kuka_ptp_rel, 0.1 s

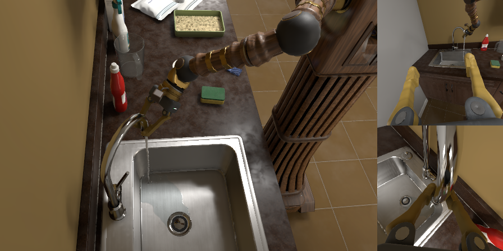R joints 108 27 -60 99 -35 48 -111, 327 -757 414, 46 -62 -64, -80 -60 0, 20. L joints 130 39 15 133 89 -50 2, 390 73 545, 30 -95 -7, -95 -31 12, 100. Torso joints 641. Camera 836 -732 1166, -56 12 -82, 10 99 7

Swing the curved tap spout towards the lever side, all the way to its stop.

R: PTP_REL {A1 0.06, A2 0.41, A3 -0.03, A4 -0.39, A5 -0.26, A6 -0.07, A7 0.01}
R: GRIP(14.9)
